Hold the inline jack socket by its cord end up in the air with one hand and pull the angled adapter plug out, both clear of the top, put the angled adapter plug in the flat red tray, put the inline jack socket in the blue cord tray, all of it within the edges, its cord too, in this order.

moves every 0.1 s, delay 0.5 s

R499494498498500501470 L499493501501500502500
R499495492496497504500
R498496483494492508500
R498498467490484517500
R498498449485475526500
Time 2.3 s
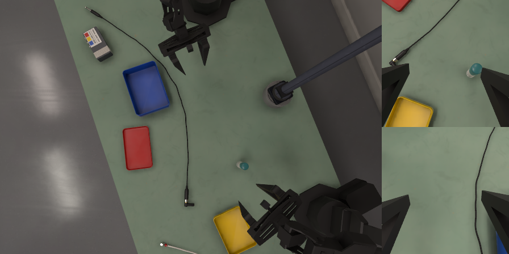C584 R504687318528577443410500456066 L541669225454581537571509570066

R498499436481469533500
R498500429480465538500
R497502427480465540500
R496504426480465541500
R496506426481465542500
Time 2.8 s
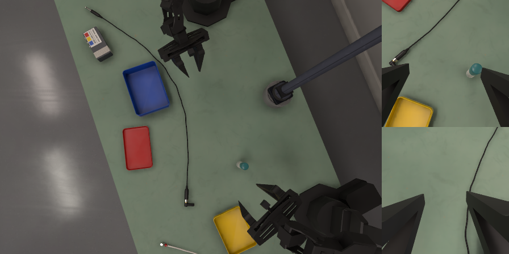C584 R503689311526577441419484444036 L541669225454581537571508570066

R495508427482466543500
R495509426484467544500
R496511425485467545500
R497512424486468546500
R497513424486468546500
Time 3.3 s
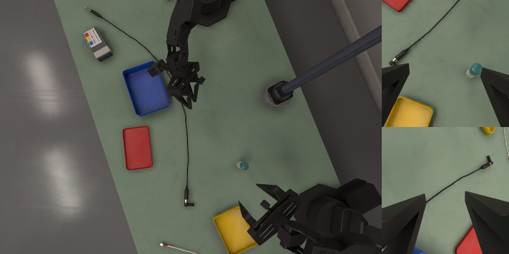C584 R502693284517573433478437426036 L541669225454581537571508570066

R498514425487469547500
R498515425488469547500
R498515426489470548500
R499515428490471547500
R500512438492476542500
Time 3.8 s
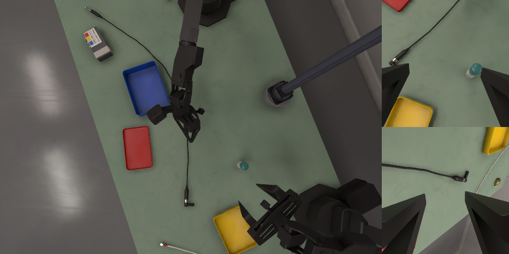C584 R500703256506567426553435445036 L541669225454581537571508570066

R500507450493481533500
R501498465494487523500
hold
R502485488
hold
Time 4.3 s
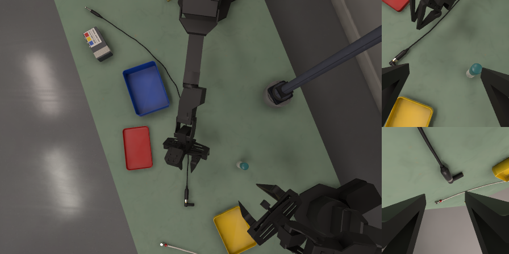C584 R499715230498561421597482483036 L541669225454581537571508570066

hold
R503486490
R503491484
R503497477497499500500
R503502472497500499500
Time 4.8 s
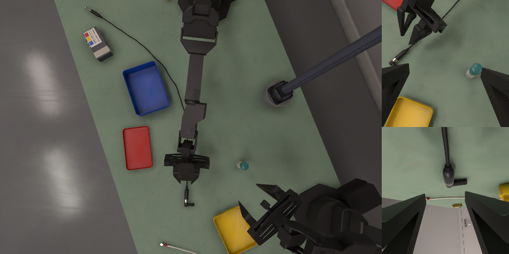C584 R498719223495558419600500494036 L541669225454581537571508570066

R503503473
R504503478
R505501483
R506499486496500500464
R506495489
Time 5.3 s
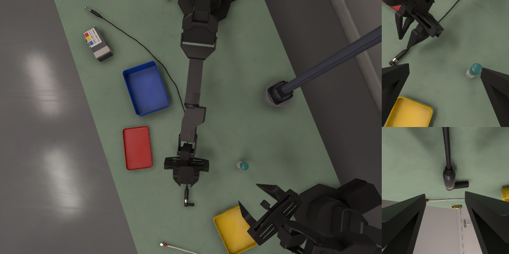C584 R498723218495558419600500494036 L541669225454581537571508570066

hold
hold
R506490495497499500500
hold
hold
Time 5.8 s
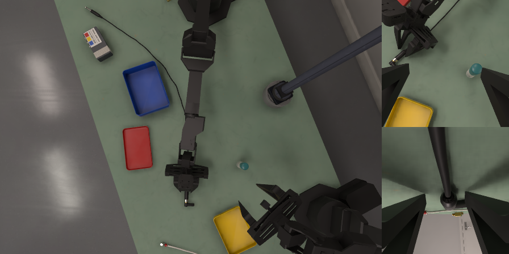C584 R498729213495558419600500493026 L541669225454581537571508570066

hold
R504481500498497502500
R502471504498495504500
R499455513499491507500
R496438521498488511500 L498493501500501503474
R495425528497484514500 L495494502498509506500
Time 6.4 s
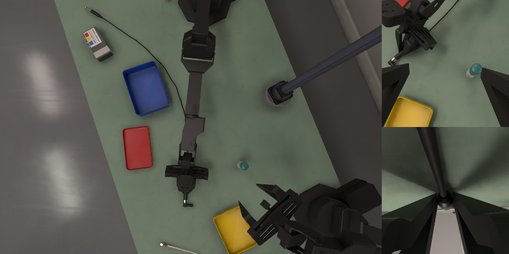C584 R498729212495557418600499493014 L541669225454581537571508570066

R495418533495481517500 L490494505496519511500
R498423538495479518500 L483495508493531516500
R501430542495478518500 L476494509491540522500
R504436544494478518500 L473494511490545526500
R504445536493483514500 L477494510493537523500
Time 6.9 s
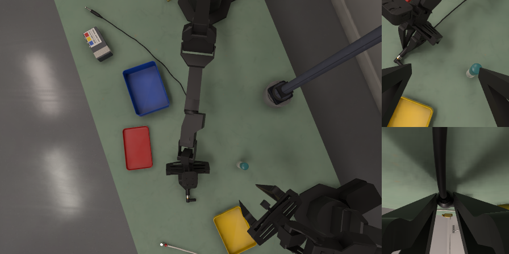C584 R499724219500561421599512509015 L541669225454580538573510568053

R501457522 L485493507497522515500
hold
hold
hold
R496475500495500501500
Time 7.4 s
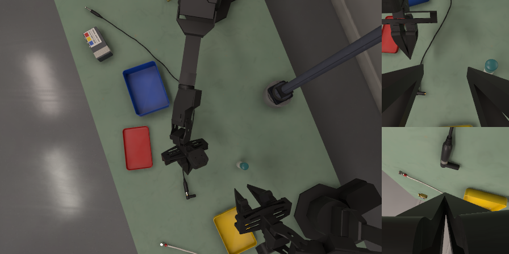C584 R501706235510560421584537539000 L534671229458575551591539517040

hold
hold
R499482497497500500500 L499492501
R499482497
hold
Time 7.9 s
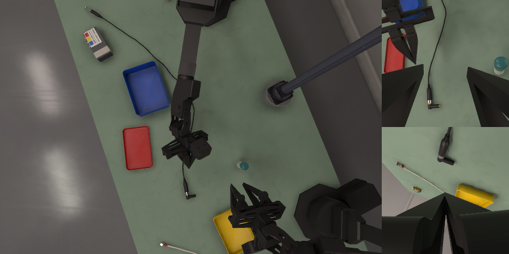C584 R501704238512560421582539542000 L533671230459574554590543510040

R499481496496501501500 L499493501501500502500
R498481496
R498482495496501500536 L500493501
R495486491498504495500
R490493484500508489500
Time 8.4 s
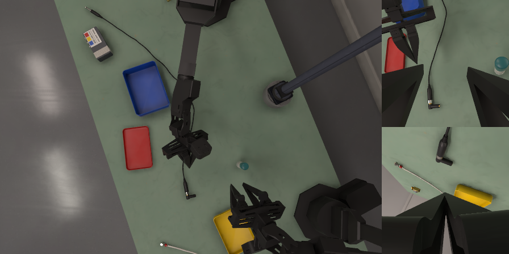C584 R502705238512561421582538543000 L533671230459573554590543510040

R483509474505514480500
R477524468508520473500
R475528469508520474500
R479523476506516481500
R486509483502509489500
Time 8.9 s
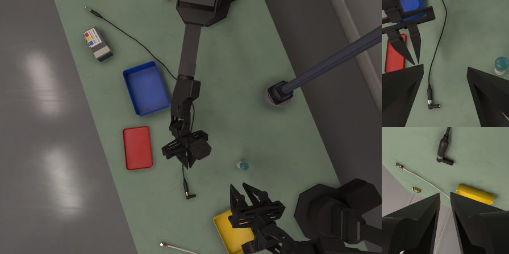C584 R502705237513561422585534540018 L533671230459573554590543510040

R492496489
hold
hold
R499488489
R503493484
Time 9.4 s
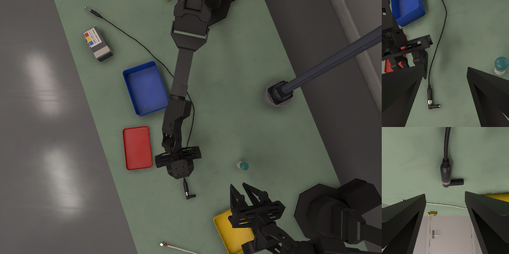C584 R495719228515567427598500521036 L533671230459573554590543510040

R508499479496500501500
R514503477
R516503478
R514502482
R508501486
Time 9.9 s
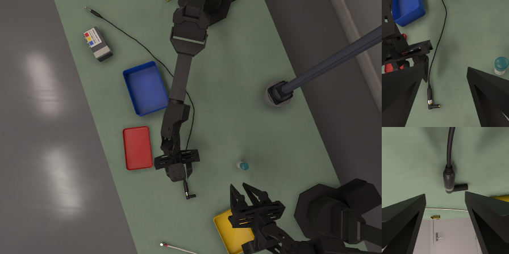C584 R495721226515567427598499519036 L533671230459573554590543510040

R503499489496499501464
R501494491
hold
hold
hold
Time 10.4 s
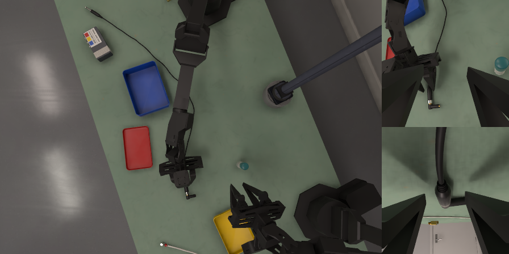C584 R499729220515567427598500520036 L533671230459573554590543510040

hold
hold
hold
R500484498497499502500
R500475500496498503500
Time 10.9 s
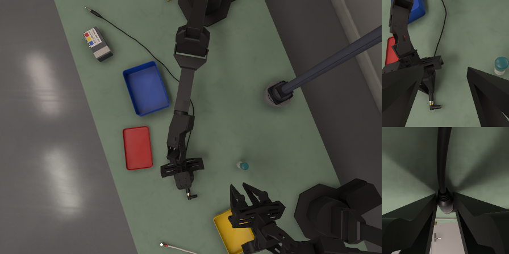C584 R499730219516566426598500520014 L533671230459573554590543510040

R502459503494496505500
R504442508493494508500
R506426513490491512500
R507415518488488515500 L499493501500501503500
R510417526487485518500 L495494502499507507500
R511423533488484519500 L491495504498515512500
R511430538488483520500 L485497506496524518500
R511435542489483521500 L480497506495530523500
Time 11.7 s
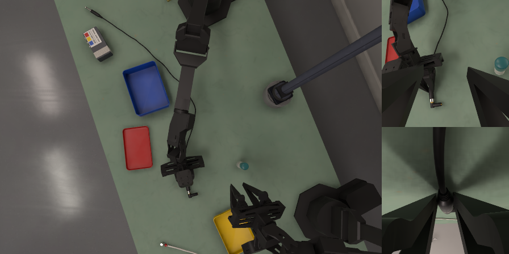C584 R499727222515566427597506525014 L533671230459573554590543510040

R510440545489484522500 L477497508495533527500
R510445548489484522500 L477498509496534529500
R510450549489484522500 L477499511496533531500
R511455549490485521500 L478500511497533532500
R509461542491488518500 L478501511498532533500
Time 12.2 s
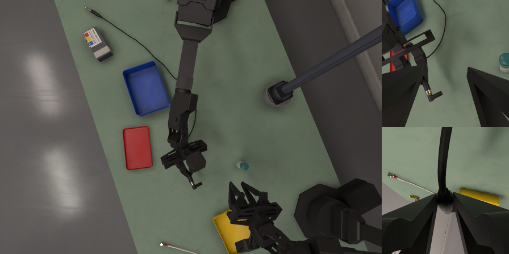C584 R502707234516563424583533545014 L531672231461571559584554490040

R507467533492491514500 L478503511498532534500
R506474520493495509500 L477504510499530535500
L477505511500529536500
R504481504496499502500 L476506510501528537500
L477506509501527537500
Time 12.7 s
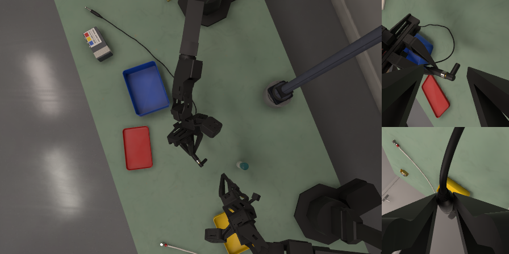C584 R505694253516560422556560557014 L524676235467562571541577451040

L479505507502523533500
L482502506502518527500
R503480500 L486498503502511518500
hold
hold
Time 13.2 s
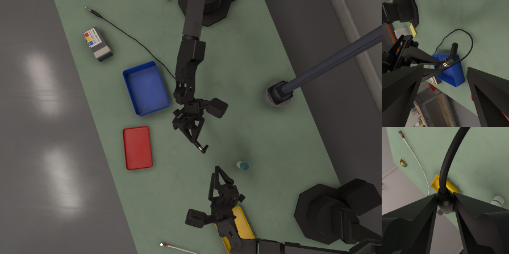C584 R506692260514559421546567558014 L516682240475550583476580444040

hold
L495493504502500503492
L494496509502500502500
L494501517502501500500
L495503525501502499500
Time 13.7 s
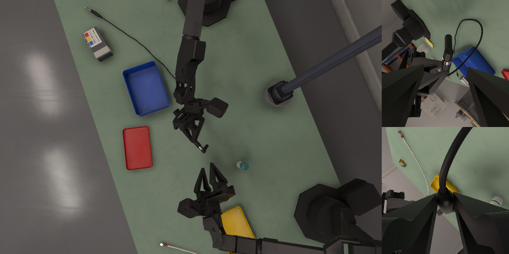C584 R506692260515560421546567559014 L512686242481544588445569453040

L495504529501502499500
L495503529501502499500
L494500525
L494497520
L494493514502500502500
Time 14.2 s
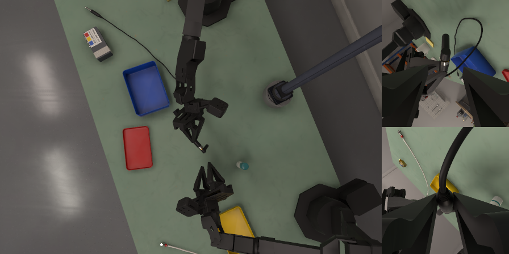C584 R506692260515560421546567559014 L511688244481543588446570454032

hold
hold
hold
L496491503501500503495
L496492503501500503468
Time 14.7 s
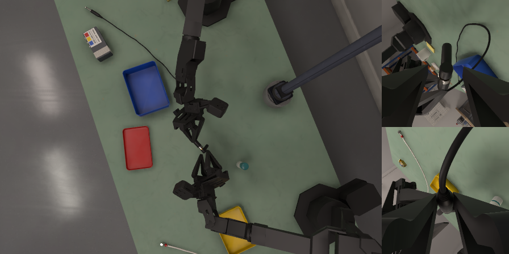C584 R506692260515560421546567559014 L510693253485544589447572455032

hold
hold
hold
L497491503
hold
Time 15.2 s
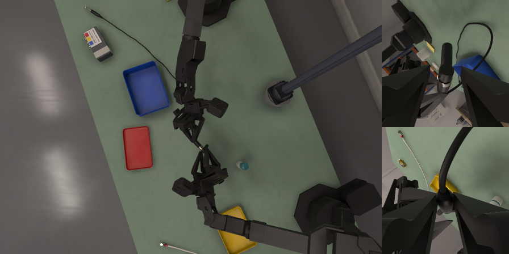C584 R506692260515560421546567559014 L510693254485544589447572455020

R501480499 L497492502
R492479500495502500500 L496495497500500502500
R481479501495504500500 L496498492499499501500
R475479501495505501500 L496500489
R470478502496506501500 L496501486498498501500
R465478503496507501500 L496503484498498500500
R461478504496508502500 L496504481497498500500
R455477504495509502500 L495505478
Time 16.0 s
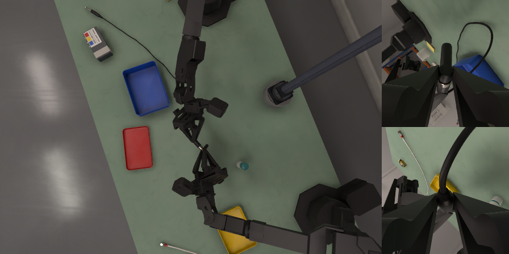C584 R506692260515559421546567559014 L510693254485543589447572456012

R450476505495510502500 L495507476497497499500
R445476506495511502500 L495508474
R442475507495512502500 L496509472496497499500
R441475509 L499509469
R443474510 L504509467
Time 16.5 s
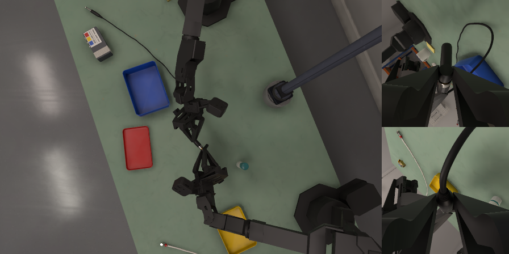C584 R506693261515560421546566559014 L510694254485544589447572455012

R445473511 L507509467
R463473508494507502500 L509500478
L508492492
L505487496
hold
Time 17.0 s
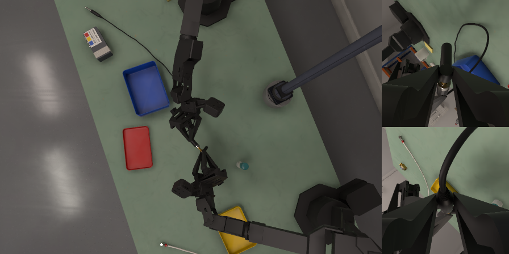C584 R499693262511561421548566558014 L510697249484546587449572453012

hold
hold
hold
R494483506498503498500 L489485500499494500500
R486484513501506494500 L478486502498488495500
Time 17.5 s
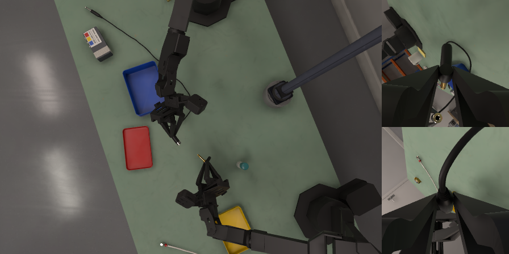C584 R489691264506559420551567553014 L513700244485548586451572451012

R475487524505511488500 L463486506496480491500
R464491534508515485500 L454487510495476488500
R460495540510518483500 L449491511496473487500
R461499543511519483500 L447492509497471487500
R465501544511519483500 L444493506498469488500
R467503546512519484500 L444494506498468489500
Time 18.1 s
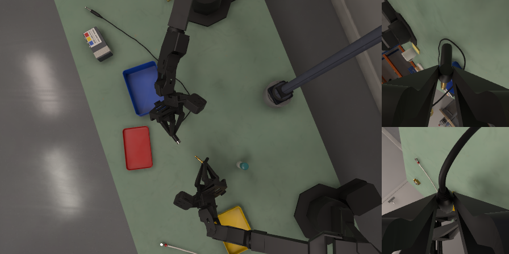C584 R487691267506562422558561553014 L508700243479551583463575444012

R469505547512520484500 L445496507500468490500
R470507548512521484500 L446498508501468492500
R473508549512522485500 L446499508502467494500
R475508549512522486500 L446501507503467495500
R480505542510519489500 L446503507504467496500
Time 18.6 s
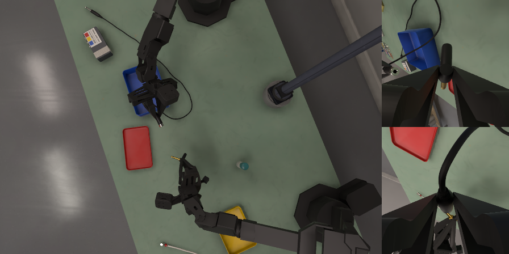C584 R473697283505575434584533544014 L488701245461563567509575435012

R484501533508514492500 L447505507504468497500
R490496521504509496500 L452504508504472499500
L460501508503478501500
L472495507502487503500
hold
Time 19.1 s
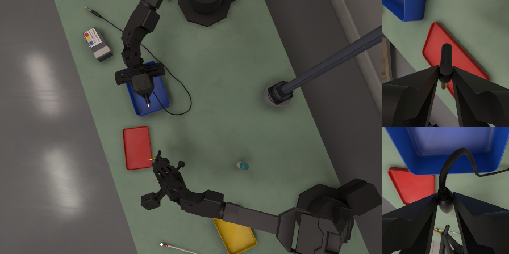C584 R463705302506586449598505520014 L468707247444569546551572453012

hold
L494483503501499504500
hold
hold
L493488506
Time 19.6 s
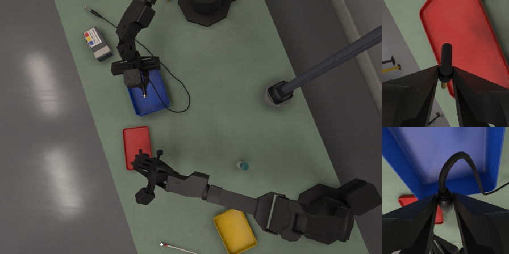C584 R461707307507588453599499513014 L455714248436571530565571473012

L490494508
L487501510
L487504512502500504500
L488503511
L490499510
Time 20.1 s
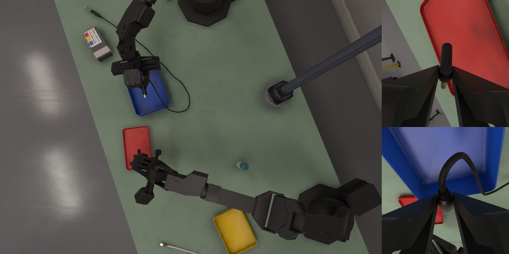C584 R461707307507588453599499513014 L454714248435571529566571474012

L491495509
L492493508
L493490507
L495486506501500504520
hold
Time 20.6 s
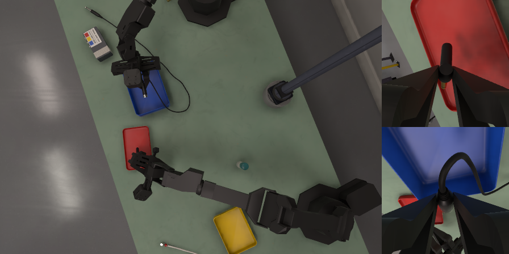C584 R461707307507588453599499513014 L451722250435570529566571474012

L496485505501500504500
hold
hold
hold
hold
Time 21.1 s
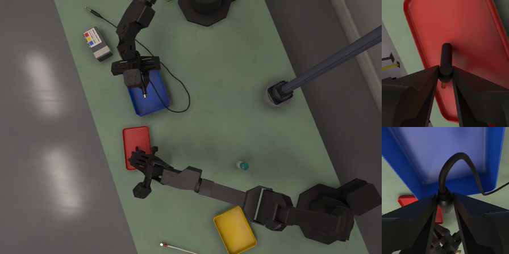C584 R461707307507588453599499513014 L450724250435570529565571474021

hold
R498497497 L500482502501500503500
R499506494 L503478499
R501520490498500501500 L506473495501500504500
R505533488499499500500 L507462493501500506500
R507537487499498500500 L508457491
R506534489 L510450489
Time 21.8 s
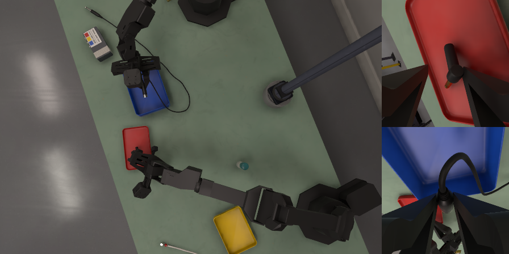C584 R461707307507588453599499513014 L450724250434569529565572475032

R503526492499499500500 L516440486
R502520495 L523432484
R501516496 L532425484
R502514496 L540422484
R502509496 L545424485
